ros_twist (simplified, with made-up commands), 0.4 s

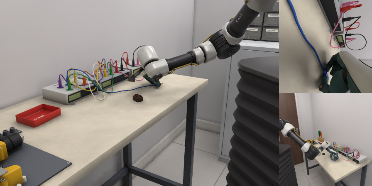R 208 -608 1, -61 -12 -78, 20 -98 0, 2, tips 17 34 106, 19 58 108, 6 44 74, -10 40 66, -22 39 60. Base. Camera 637 526 390, -28 -90 -33, -96 29 -1

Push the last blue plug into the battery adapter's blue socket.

twist: {linear: {x: -0.001, y: 0.001, z: 0.002}, angular: {x: 0.00, y: 0.00, z: 0.00}}
gripper: {position: 0.000}
thumb: {thumb_x: 0.000, thumb_y: 0.005, thumb_z: -0.004}
index: {index_x: -0.001, index_y: 0.000, index_z: -0.004}
middle: {middle_x: 0.000, middle_y: 0.000, middle_z: -0.009}
ring: {ring_x: 0.000, ring_y: 0.000, ring_z: -0.007}
little: {little_x: 0.002, little_y: 0.002, little_z: -0.005}
cmd_vel: {linear: {x: 0.000, y: 0.000}, angular: {z: 0.000}}
